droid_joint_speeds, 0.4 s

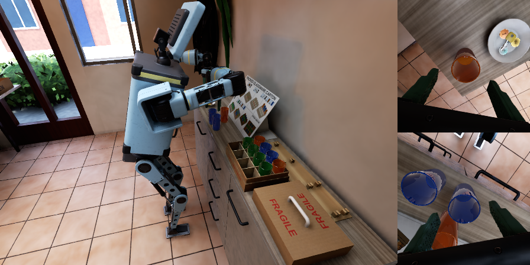R joints 119 -1 -100 98 99 -78 56, 357 90 120, 0 1 -100, -66 75 1, 82. L joints 122 79 -101 99 -87 91 -28, 434 495 143, 0 0 -100, -74 -68 0, 82. Torso joints 468. Base. Camera 24 -1004 689, 17 81 -56, 97 -23 -3

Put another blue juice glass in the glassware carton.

[-0.11, -0.02, -0.09, 0.00, -0.11, 0.07, 0.02, 0.55, 0.00, 0.00, 0.00, 0.00, 0.00, 0.00, 0.00, 0.26, 0.000, 0.000, 0.000, 0.000]
